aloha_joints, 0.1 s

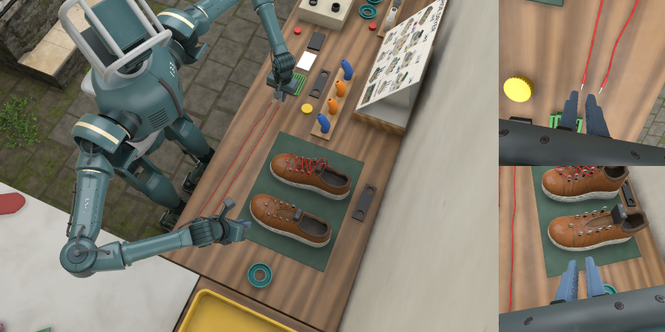R joints 94 68 -102 112 -77 45 -59, 477 -206 170, 31 55 -78, 93 -1 36, 13. L joints 100 74 -126 116 -99 66 -49, 363 350 42, 0 0 -100, -100 5 0, 13. Torso joints 401. Base. Camera 676 -530 1392, -20 38 -90, 90 43 -2
[1.750, 1.285, -2.196, 2.024, -1.732, 1.147, -0.864, 0.12, 1.645, 1.189, -1.789, 1.949, -1.339, 0.781, -1.034, 0.12, 0.401, 0.000, 0.000, 0.000]

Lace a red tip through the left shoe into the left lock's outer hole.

[1.713, 1.287, -2.163, 2.017, -1.740, 1.148, -0.867, 0.12, 1.650, 1.190, -1.786, 1.950, -1.336, 0.788, -1.032, 0.12, 0.398, 0.000, 0.000, 0.000]
